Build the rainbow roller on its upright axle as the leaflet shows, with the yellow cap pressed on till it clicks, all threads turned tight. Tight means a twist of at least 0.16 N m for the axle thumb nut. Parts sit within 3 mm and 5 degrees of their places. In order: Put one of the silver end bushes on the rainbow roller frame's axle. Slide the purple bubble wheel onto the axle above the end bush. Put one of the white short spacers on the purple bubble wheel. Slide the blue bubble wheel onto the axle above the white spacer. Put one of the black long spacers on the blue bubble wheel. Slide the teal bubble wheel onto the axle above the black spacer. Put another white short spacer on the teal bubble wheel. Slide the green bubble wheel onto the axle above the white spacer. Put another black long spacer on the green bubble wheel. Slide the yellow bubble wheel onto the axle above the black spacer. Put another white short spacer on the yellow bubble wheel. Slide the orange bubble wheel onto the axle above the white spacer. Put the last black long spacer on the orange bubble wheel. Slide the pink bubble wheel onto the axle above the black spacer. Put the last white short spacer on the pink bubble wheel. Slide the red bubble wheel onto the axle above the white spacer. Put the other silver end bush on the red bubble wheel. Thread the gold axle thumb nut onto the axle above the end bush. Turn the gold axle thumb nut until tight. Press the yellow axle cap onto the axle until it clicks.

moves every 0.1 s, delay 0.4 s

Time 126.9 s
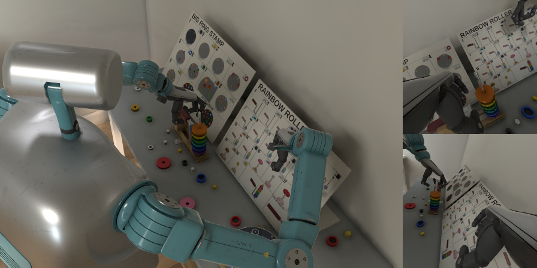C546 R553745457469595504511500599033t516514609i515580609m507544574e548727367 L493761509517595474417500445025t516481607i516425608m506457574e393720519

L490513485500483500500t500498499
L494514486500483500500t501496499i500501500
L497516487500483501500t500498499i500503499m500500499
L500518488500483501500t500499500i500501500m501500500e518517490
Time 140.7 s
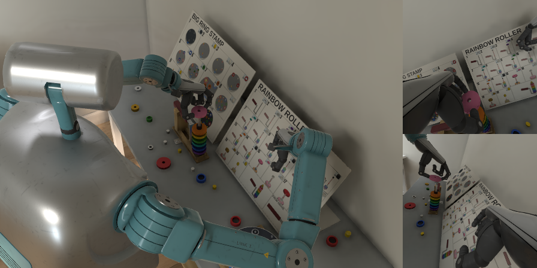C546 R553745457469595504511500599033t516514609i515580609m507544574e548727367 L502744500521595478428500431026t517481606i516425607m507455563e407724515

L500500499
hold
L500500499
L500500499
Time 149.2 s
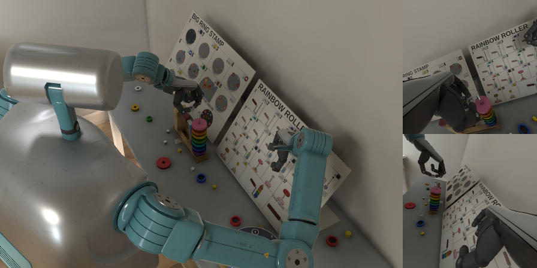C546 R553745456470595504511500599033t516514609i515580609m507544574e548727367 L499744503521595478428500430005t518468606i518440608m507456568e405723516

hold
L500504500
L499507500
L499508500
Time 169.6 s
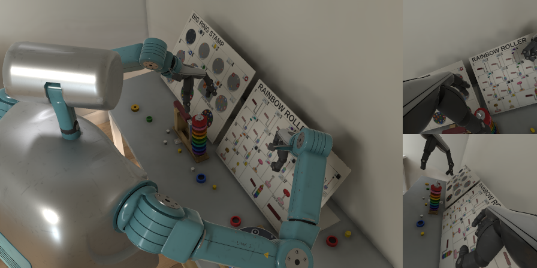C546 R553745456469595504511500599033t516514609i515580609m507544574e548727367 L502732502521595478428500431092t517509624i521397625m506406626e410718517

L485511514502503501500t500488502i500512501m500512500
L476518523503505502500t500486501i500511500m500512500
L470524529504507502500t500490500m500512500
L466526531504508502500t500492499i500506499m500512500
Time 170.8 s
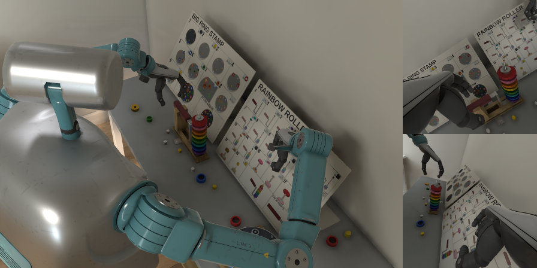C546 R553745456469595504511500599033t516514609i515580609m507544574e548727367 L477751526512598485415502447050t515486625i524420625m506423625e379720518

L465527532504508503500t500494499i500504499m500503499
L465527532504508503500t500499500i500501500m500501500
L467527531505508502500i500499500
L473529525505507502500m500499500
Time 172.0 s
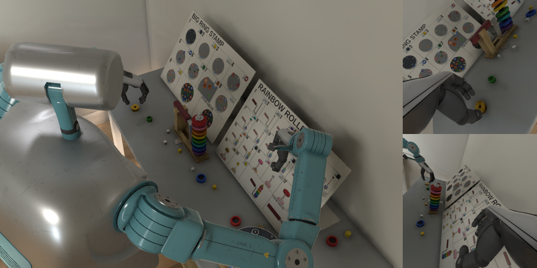C546 R553745457469595504511500599033t516514609i515580609m507544574e548727367 L442786559500600499403500475034t515478624i524429625m506429625e363723513

L500505500
L500510500
L500511500
L500509500t500497500i500502500m500503500
L500508499t500494500i500504500m500505500
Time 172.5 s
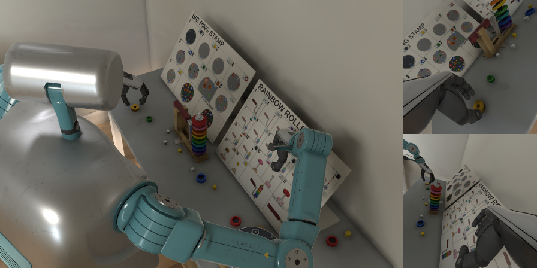C546 R553745456469595504511500599033t516514609i515580609m507544574e548727367 L442786559500600500403500475034t515478624i524429625m506429625e363723513

L500507499
L500505500t500495500i500504500m500505500
Lt500501500i500504500m500505500
Li500504500m500501500
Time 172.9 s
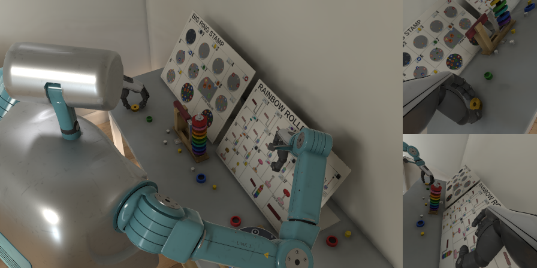C546 R553745456469595504511500599033t516514609i515580609m507544574e548727367 L442791559500600500403500475030t515475625i524431625m506431625e364725512

Li500504501m500499500
Li500502501
Lt500492498i499502499m500505498
Lt501484496i499505497m500508497
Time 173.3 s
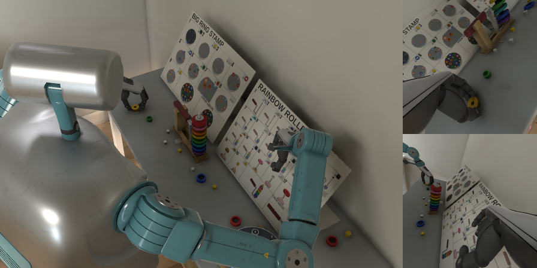C546 R553745456469595504511500599033t516514609i515580609m507544574e548727367 L442792559500600500403500475024t516474625i524435625m506435626e365725512

Lt502479494i499507496m499510496
L500500500t502481495i499508498m499509497
L500496500t501482495
L501491500t501483495
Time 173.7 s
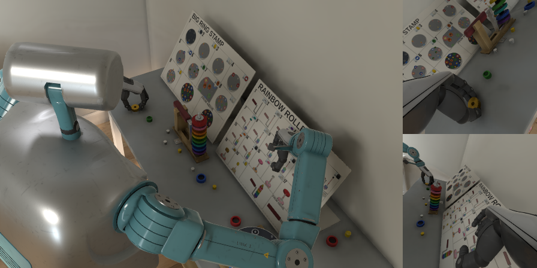C546 R553745456469595504511500599033t516514609i515580609m507544574e548727367 L442792559500600500403500475022t515473624i524436625m507436625e365725512

L502481498i498508497
L506473495500501500500e495486504
L516469486500503500500
L526469476500504500500
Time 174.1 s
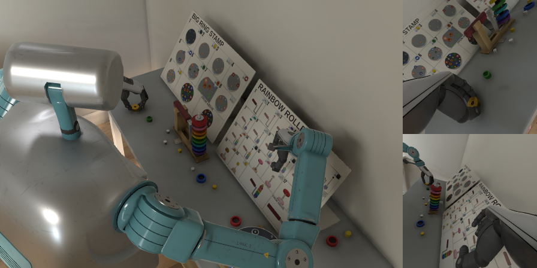C546 R553745457469595504511500599033t516514609i515580609m507544574e548727367 L442790559500600500403500475020t516471624i524436625m506436625e364725512

L532470470500504500500
L533471469500504500500
L533472470500505500500
L534472470500505500500
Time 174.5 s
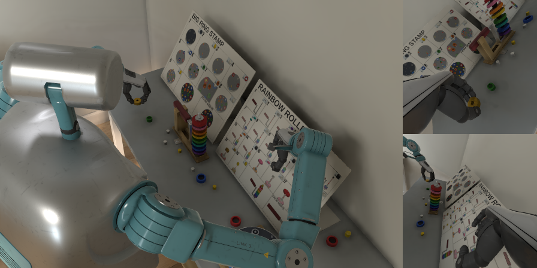C546 R553745457469595504511500599033t516514609i515580609m507544574e548727367 L447780555500600500402500478020t516471624i523436625m506436625e363720514

L534471469499504500500
L533471468499504500500
L533471469500505500500
L534472469500505500500
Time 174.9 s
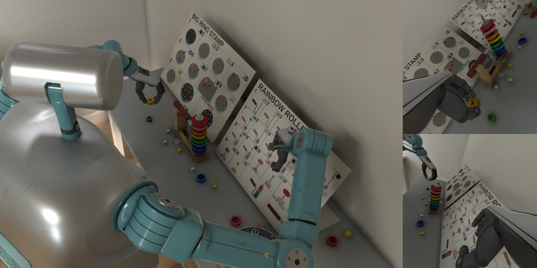C546 R553745456469595504511500599033t516514609i515580609m507544574e548727367 L461767541500600500401500485020t516471624i523436625m506436625e368719516

L534472469500505500500e534493506
L533472469500504499500e535490505
L533472469500504499500t500484495i499508498
L534474469500505500500
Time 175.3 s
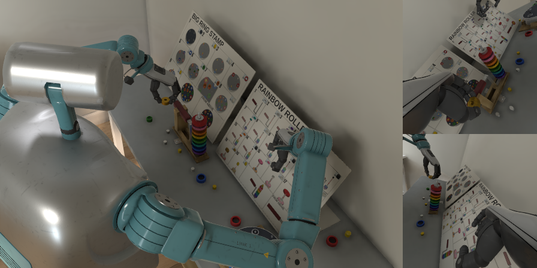C546 R553745456469595504511500599033t516514609i515580609m507544574e548727367 L475754527500600500400500491020t516471624i523436625m506436625e379719519

L533482470500504500500
L530492473499503500500
L521499480
L513501488500501499500
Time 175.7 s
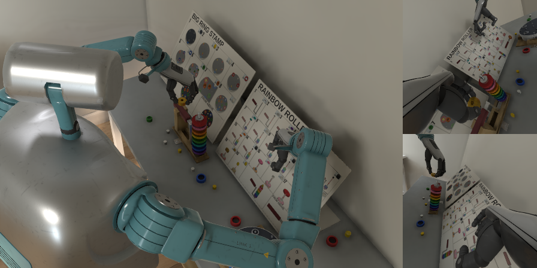C546 R553745457470595504511500599033t516514609i515580609m507544574e548727367 L491741512500600500400500499020t516471624i524436625m506436625e399715520

L506501494
L502501498
hold
hold
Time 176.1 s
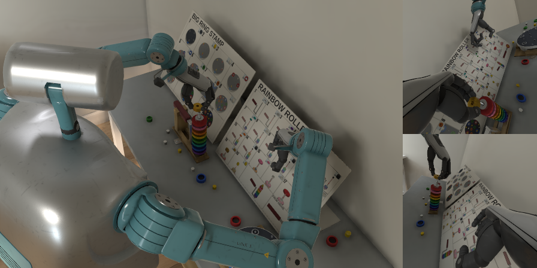C546 R553745456469595504511500599033t516514609i515580609m507544574e548727367 L501739503500600500400500502020t515471624i524436625m506436625e410714518

hold
hold
hold
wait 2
L500503499
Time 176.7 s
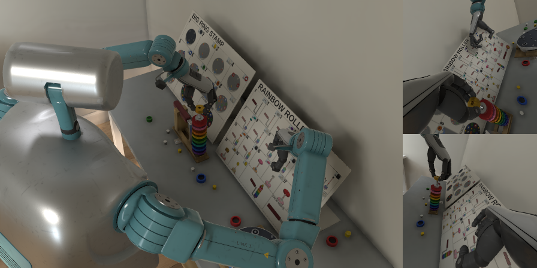C546 R553745456469595504511500599033t516514609i515580609m507544574e548727367 L502740502500600500400500502020t515471624i524436625m506436625e410715518

L500506499
L500507500
L500507500
L500507500
L500507500
L500507500t499484495
L500506500
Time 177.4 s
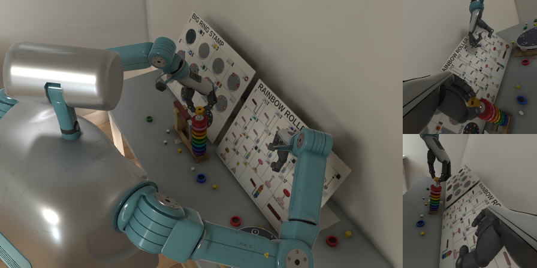C546 R553745456469595504511500599033t516514609i515580609m507544574e548727367 L502742502500600500400500502020t515471624i524436625m506436625e410716518

L500504500
hold
hold
L500501500500507501500t501480494i498510497m500511496
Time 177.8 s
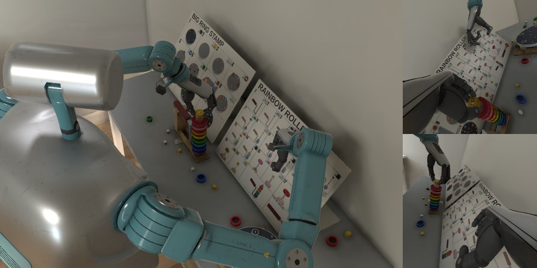C546 R553745456469595504511500599033t516514609i515580609m507544574e548727367 L501745502500600500400500502020t515471624i524436625m506436625e409718517

L500501500500516501500m500512495
L500501500500529500500t501479493
L499501501500540500500
L500501501500546500500i499510497
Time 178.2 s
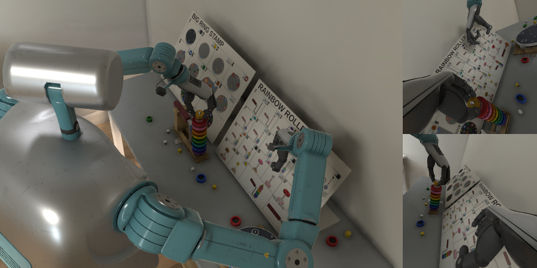C546 R553745456469595504511500599033t516514609i515580609m507544574e548727367 L502746502501600500400501502020t514471624i524436625m506436625e409718517

L500501501500547500500
L500501501500548500500
L500501501500548500500
L501501500500547500500
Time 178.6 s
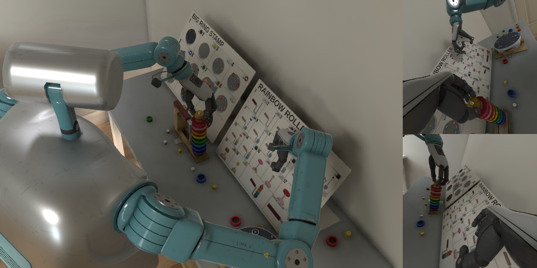C546 R553745456469595504511500599033t516514609i515580609m507544574e548727367 L501746502500600500413500549020t515471624i523437625m506436625e415716516

L501501500500545500500t500484496i498508498m500509497
L500501500501535500500t500495499i499503499m500503499
L500501500501521501500t500501500i500499500m500499500
L501501500501504501500i500498500m500498500
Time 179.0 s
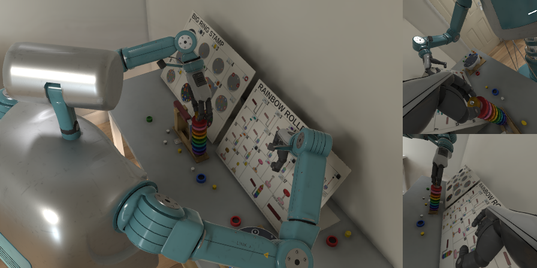C546 R553745456470595504511500599033t516514609i515580609m507544574e548727367 L501746502500600500458500591020t515471624i524437625m506436625e427712512

L500501500501488500500t500501500i500498500m500498500
L500501501501469500500t500501500i500498500m500497500e464518526
L500500500500455500500t500502500i500498500
L499500499500448500500i500498500
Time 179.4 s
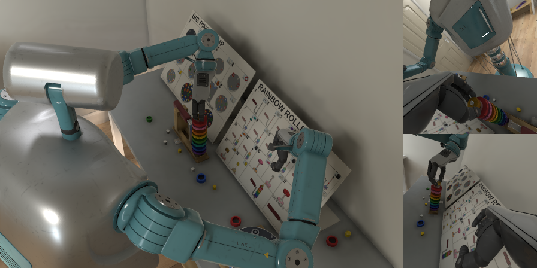C546 R553745456470595504511500599033t516514609i515580609m507544574e548727367 L501746502500600499507501600022t515473624i524436625m506436625e443703501

L499500499500445500500i500499500
L500499500499445499500i500499500m500499500
L500499500499447499500i500499500
L500500499500448499500m501499500
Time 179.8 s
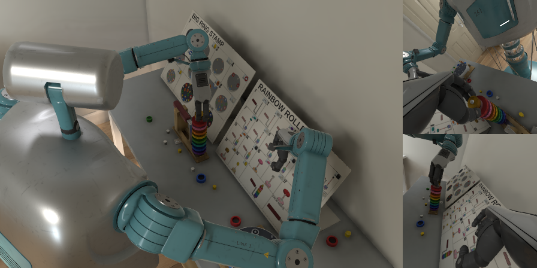C546 R553745457469595504511500599033t516514609i515580609m507544574e548727367 L501746503499600501459499591027t515475624i524433625m506432625e425712513

L501500499500448499500
L501499499500447499500
L501500500500446500500e514500496
L501500500500445500500
